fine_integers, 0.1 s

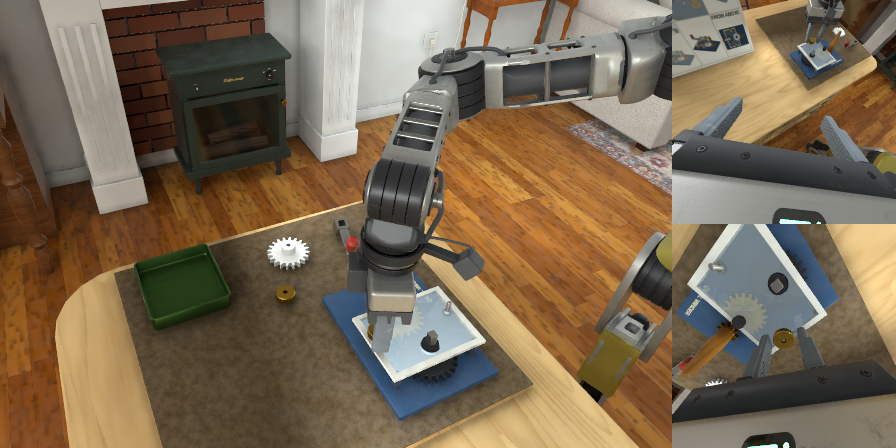R 498 -316 73, 0 0 -100, 70 72 0, 36. L 354 79 256, 41 -62 -67, -85 -52 -4, 110. Base. Camera 854 -58 601, -55 -53 -64, -72 69 4
49781,-31605,7269,-11802,-29101,4,3635,35376,7864,25562,22327,-12829,10252,11000,0,0,0

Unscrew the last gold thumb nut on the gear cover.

49773,-31599,7278,-18154,-25620,0,3635,35383,7858,25590,22326,-12828,10253,11000,-13,-1,0
